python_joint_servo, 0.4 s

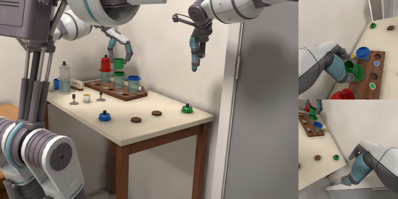R joints 115 65 -116 128 51 -52 62, 585 -214 264, -1 0 -100, 96 29 -1, 50, tips 21 10 153, 21 106 155, 9 54 93. L joints 62 34 -28 64 74 -79 -54, 829 330 167, 0 0 -100, -50 87 0, 45, tips 22 -21 154, 34 -87 155, 9 -87 154. Torso joints 542. Base. Camera -803 -813 581, 82 48 -30, 51 -86 4
right.servo_j([2.001, 1.134, -2.025, 2.239, 0.898, -0.912, 1.074])
right.gripper.move(0.050)
right.move_thumb(0.021, 0.010, 0.153)
right.move_index(0.021, 0.106, 0.155)
right.move_middle(0.009, 0.054, 0.093)
left.servo_j([1.074, 0.592, -0.494, 1.117, 1.284, -1.377, -0.934])
left.gripper.move(0.045)
left.move_thumb(0.022, -0.021, 0.154)
left.move_index(0.034, -0.087, 0.155)
left.move_middle(0.009, -0.087, 0.154)
torso.move(0.542)
base.move(0.000, 0.000, 0.000)

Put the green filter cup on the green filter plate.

right.move_thumb(0.022, 0.010, 0.153)
right.move_middle(0.009, 0.055, 0.092)
left.servo_j([1.065, 0.586, -0.501, 1.111, 1.268, -1.361, -0.940])
left.gripper.move(0.030)
left.move_thumb(0.022, -0.035, 0.151)
left.move_index(0.033, -0.080, 0.153)
left.move_middle(0.009, -0.080, 0.152)
